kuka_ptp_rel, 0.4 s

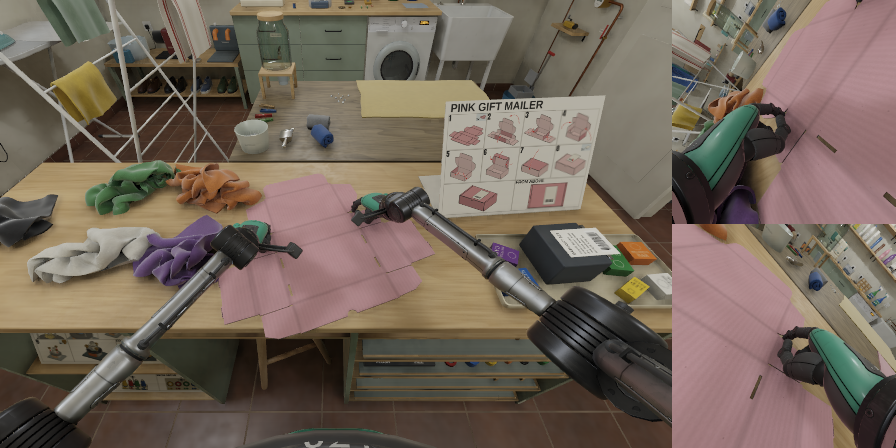R joints 42 20 -50 65 32 -42 15, 616 -86 0, 11 5 -99, 92 36 12, 0, tips 33 78 95, 29 109 121, 6 40 64, -10 37 59, -22 37 55. L joints 16 26 -32 97 -3 -63 36, 519 193 4, 11 17 -98, -99 0 -12, 0, tips 33 -78 94, 27 -108 122, 6 -40 64, -10 -37 59, -22 -38 54. Torso joints 363. Base. Head 0 46. Camera 91 0 571, 68 0 -73, 0 -100 0

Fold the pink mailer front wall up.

R: PTP_REL {A1 -1.96, A2 2.97, A3 1.80, A4 2.85, A5 -2.14, A6 -0.65, A7 3.32}
L: PTP_REL {A1 6.06, A2 -3.38, A3 -1.82, A4 -7.97, A5 2.71, A6 3.41, A7 -4.58}
L: SET_index({index_x 1.8, index_y -1.0, index_z -1.0})
